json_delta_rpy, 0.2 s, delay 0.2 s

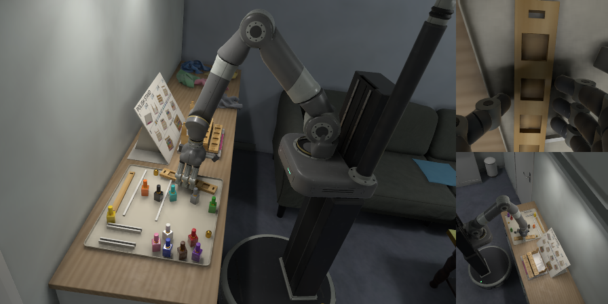R 491 -117 813, 4 1 -100, 40 92 3, 54, tips 0 -40 176, 30 37 178, 0 37 178, -30 38 178. Base. Camera 558 920 1687, -16 -81 -57, -99 10 13

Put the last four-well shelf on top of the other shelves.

{"arm": {"position": {"x": 0.0, "y": 0.0, "z": -0.5}, "grip": 0.34, "thumb": {"thumb_x": 0.0, "thumb_y": 2.7, "thumb_z": 0.0}, "index": {"index_x": 0.0, "index_y": -2.6, "index_z": 0.0}, "middle": {"middle_x": 0.0, "middle_y": -2.6, "middle_z": 0.0}, "ring": {"ring_x": 0.0, "ring_y": -3.1, "ring_z": 0.0}}}
